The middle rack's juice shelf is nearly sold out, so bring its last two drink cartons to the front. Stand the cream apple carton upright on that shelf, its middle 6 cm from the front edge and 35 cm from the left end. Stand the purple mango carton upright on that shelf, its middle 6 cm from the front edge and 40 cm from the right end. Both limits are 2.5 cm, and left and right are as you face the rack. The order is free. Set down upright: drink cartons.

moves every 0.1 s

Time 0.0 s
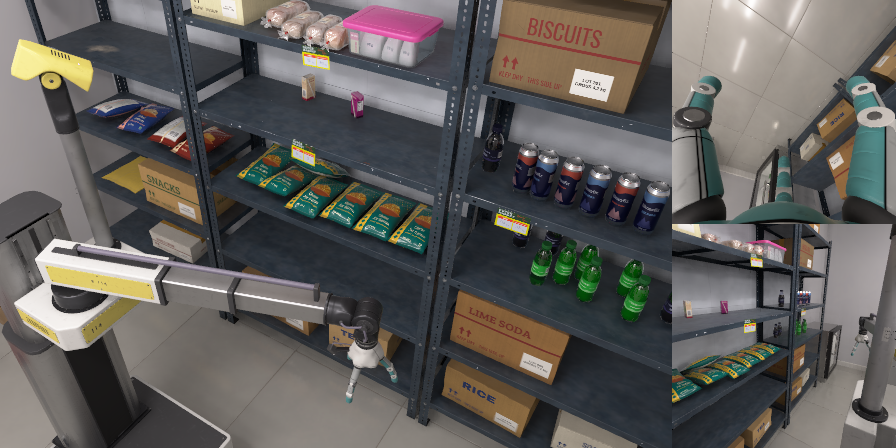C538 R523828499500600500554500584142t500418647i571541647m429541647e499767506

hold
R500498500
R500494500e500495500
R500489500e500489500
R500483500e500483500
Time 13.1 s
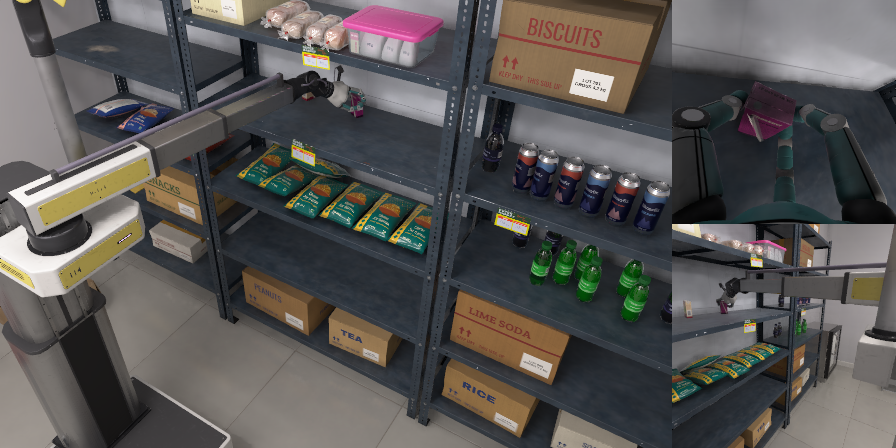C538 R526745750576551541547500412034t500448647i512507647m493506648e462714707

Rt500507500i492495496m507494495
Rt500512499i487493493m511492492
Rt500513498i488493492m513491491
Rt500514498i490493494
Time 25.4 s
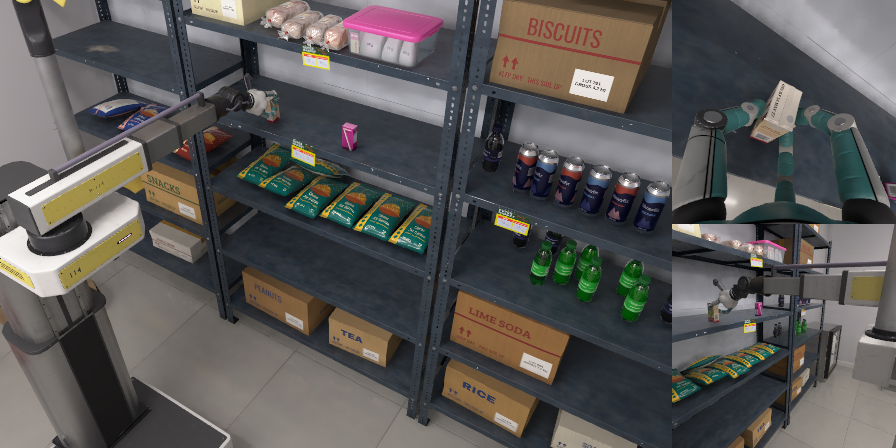C538 R444742739545547576586500449027t500469647i512510644m486511644e402714673

R495511492495499503500
R499509498496500503500
R500506500497500502500i497492497m502491497
R500504500m499491499
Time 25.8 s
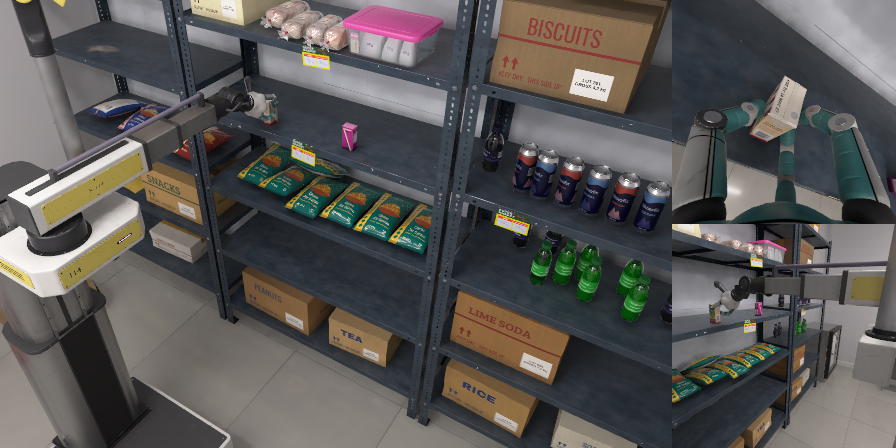C538 R444745738544551574586500449025t500469647i513511644m491510642e402714672

hold
Rm497492499
hold
Ri497491497m496492499
Rt500507498i499496499m499497500
R500502500t500499500i500500501m501500500
R501501500i501500500m500500501
R502501500m499500500
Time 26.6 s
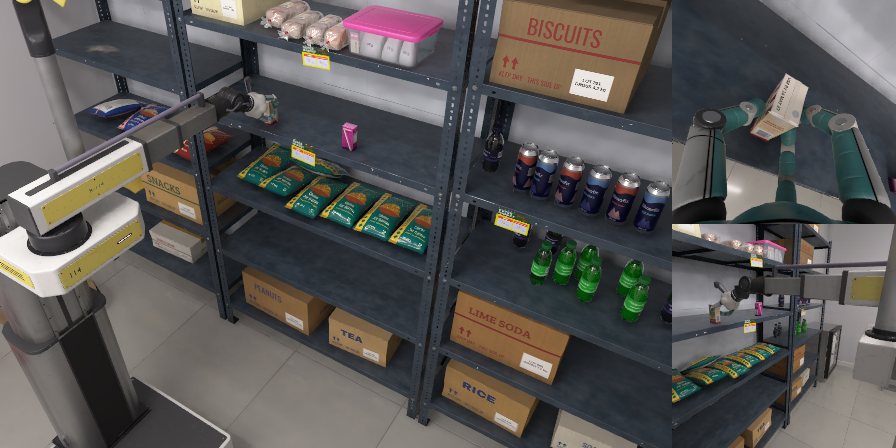C538 R444746738543552574586500449028t500467647i513512644m491511643e402714672

R502500499t500499500i501500499m498500500
R502500499i502500500m498500500
R502500499t500496500i506502501m494502501
R502500499t500492499i513506502m485506502
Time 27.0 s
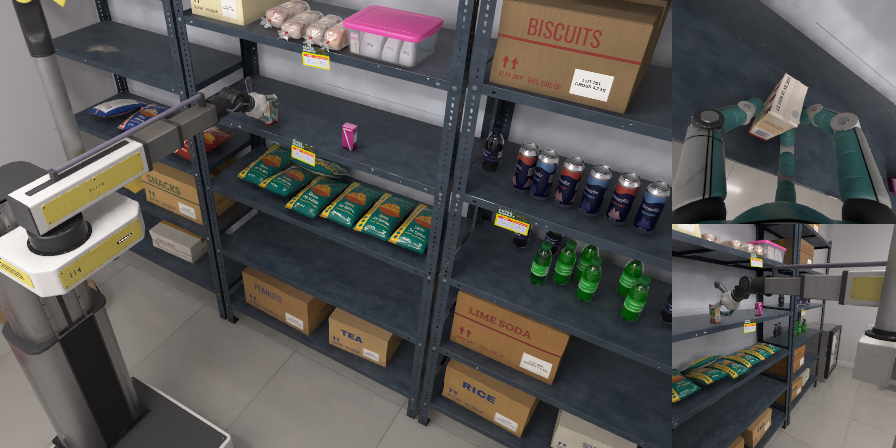C538 R444746737543552574586500449032t500465647i516512644m488512643e403714671

R499499495t500488499i517507502m480508503
R494499488t500489500i517508502m480508503
R487498479501500499500t500491500i514507501m484507502
R482497472t500496500i509505501m490505501
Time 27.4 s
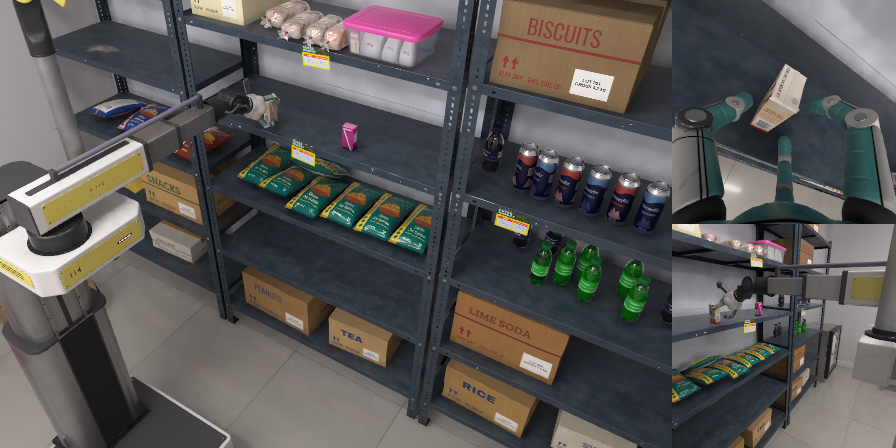C538 R442745733544551574586500449070t500451647i535521646m466521647e401714667

R477496465502500499500t500499500i505502500m494502500
R473495458502500499500t500502500m497501500
R473496457502500499500t500503500
R476496462502500499500t500503500i501500500
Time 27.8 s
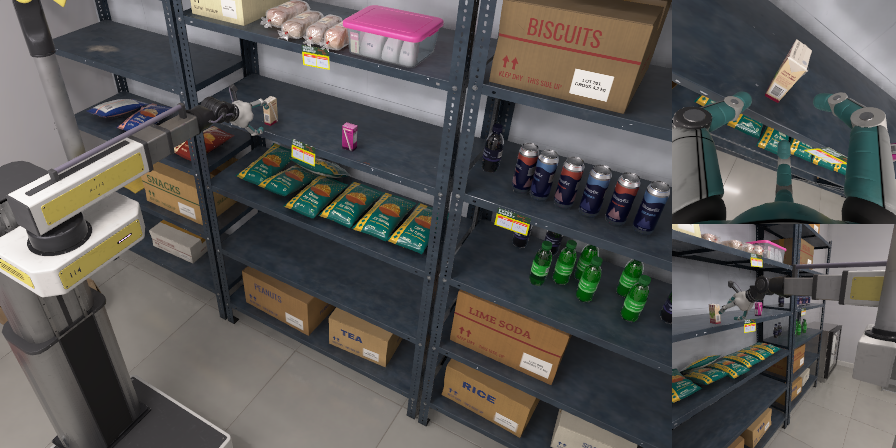C538 R432744718545549575586500449077t500451647i539523647m460523647e390714651

R483497472
R488498481
R493499489
R497500495500500500500
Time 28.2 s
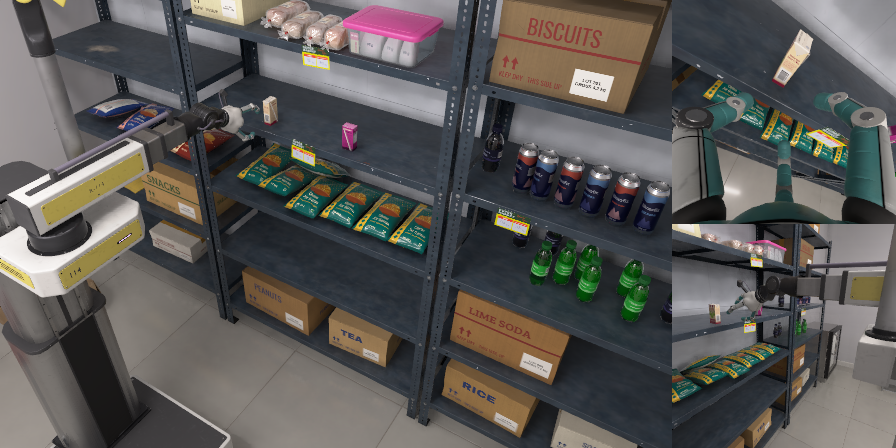C538 R427743709545547576586500449077t500453647i540523647m460523647e384714642

hold
hold
hold
hold
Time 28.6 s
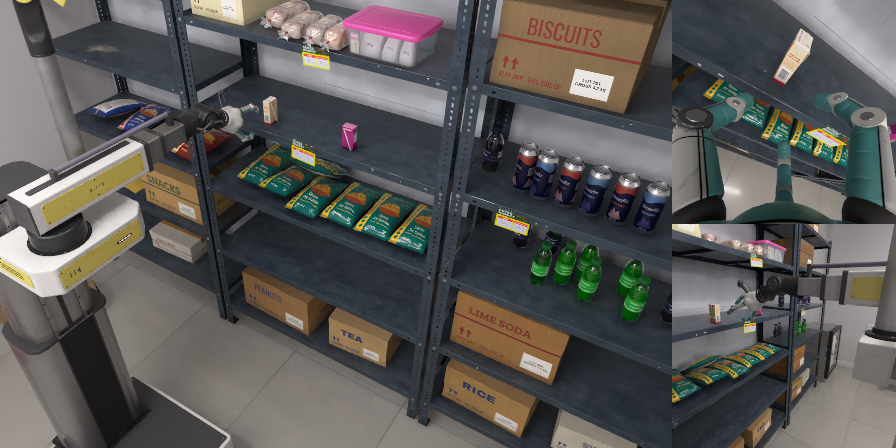C538 R427743709545547576586500449077t500453647i540523647m460523647e384714641

hold
hold
hold
hold
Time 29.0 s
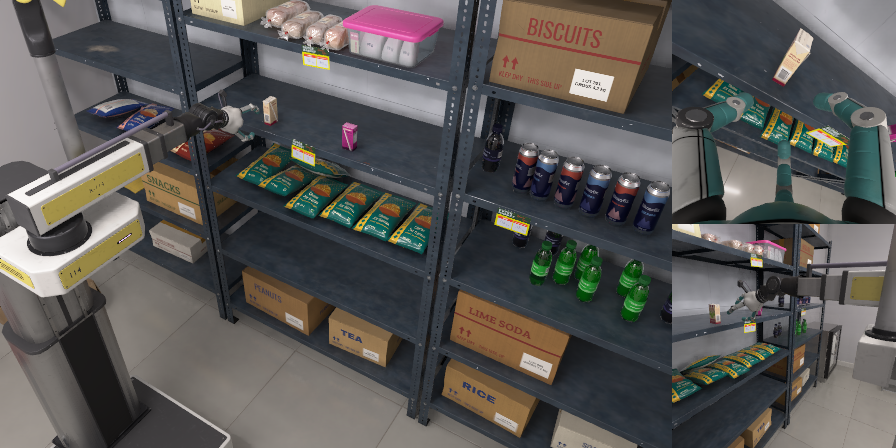C538 R427743709545548576586500449077t500453647i540523647m460523647e384714642

done
